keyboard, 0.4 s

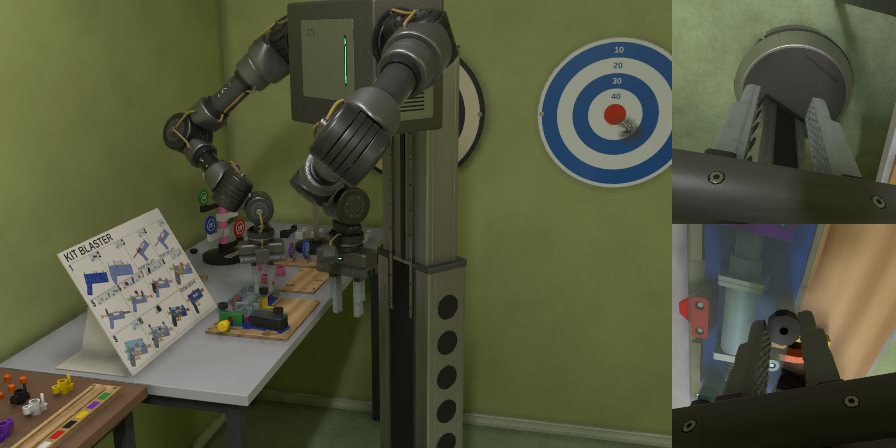R -201 645 1860, 0 100 0, 99 0 17, 23. L 10 535 1409, 0 100 0, -83 0 55, 37. Base. Camera 716, -1 25 97, 100 3 0

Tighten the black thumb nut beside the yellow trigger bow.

R> e48 x10
